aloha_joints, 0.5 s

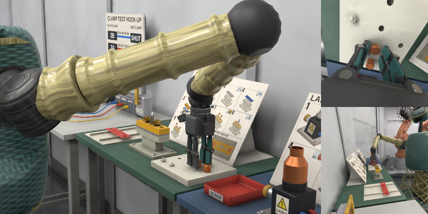R joints 124 51 45 123 100 65 -19, 614 -243 46, 0 0 -100, 99 -17 0, 36. Torso joints 575. Camera -411 -1201 520, 65 73 -21, 74 -67 0
[2.171, 0.886, 0.779, 2.141, 1.737, 1.128, -0.331, 0.32, 0.575]

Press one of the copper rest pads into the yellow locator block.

[2.173, 0.886, 0.779, 2.143, 1.735, 1.129, -0.328, 0.12, 0.575]
